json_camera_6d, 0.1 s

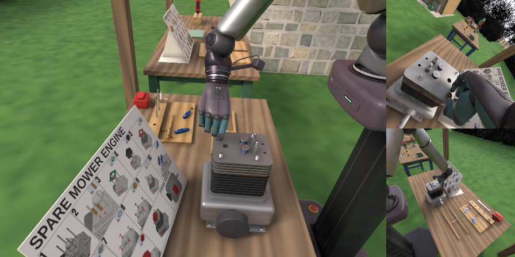R 68 17 682, -3 81 59, -8 59 -80, 7, tips 18 31 106, 18 62 108, 6 44 74, -10 40 66, -22 39 60. Base. Camera 628, 3 -81 -59
{"arm": {"position": [0.068, 0.017, 0.682], "rotation": [0.996, 0.071, -0.045, -0.078, 0.589, -0.804], "gripper": 0.007, "thumb": [0.018, 0.031, 0.106], "index": [0.018, 0.062, 0.108], "middle": [0.006, 0.044, 0.074], "ring": [-0.010, 0.040, 0.066], "little": [-0.022, 0.039, 0.060]}, "base": [0.000, 0.000, 0.000]}

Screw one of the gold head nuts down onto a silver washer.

{"arm": {"position": [0.069, 0.017, 0.683], "rotation": [0.999, 0.044, -0.019, -0.042, 0.593, -0.804], "gripper": 0.006, "thumb": [0.018, 0.031, 0.107], "index": [0.018, 0.062, 0.108], "middle": [0.006, 0.044, 0.074], "ring": [-0.010, 0.040, 0.065], "little": [-0.021, 0.039, 0.060]}, "base": [0.000, 0.000, 0.000]}
